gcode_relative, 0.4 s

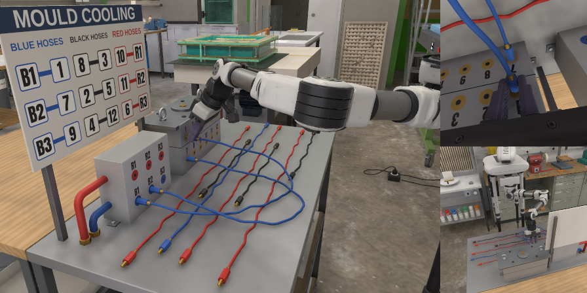R 868 27 123, 49 1 -87, 0 100 1, 14. Base. Camera 424 891 489, 35 -85 -38, -93 -38 -2

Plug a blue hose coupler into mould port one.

G91 G1 X10.8 Y-0.5 Z0.2 A0.0 B0.0 C0.0 S0.5
